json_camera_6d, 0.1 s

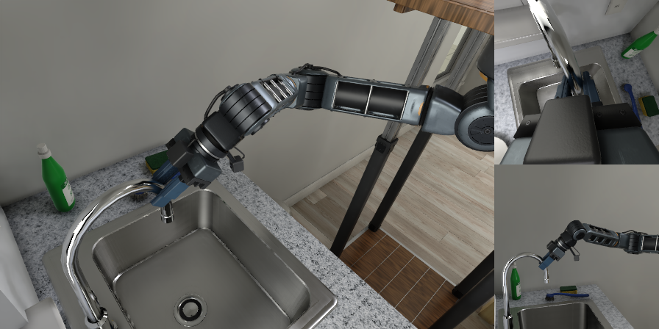R -165 52 605, -73 64 25, -48 -73 48, 26. Camera 747, 8 -74 -67
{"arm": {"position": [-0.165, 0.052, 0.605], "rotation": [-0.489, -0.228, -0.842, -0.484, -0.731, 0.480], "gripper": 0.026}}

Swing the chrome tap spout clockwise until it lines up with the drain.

{"arm": {"position": [-0.152, 0.064, 0.595], "rotation": [-0.542, -0.266, -0.797, -0.386, -0.764, 0.517], "gripper": 0.000}}
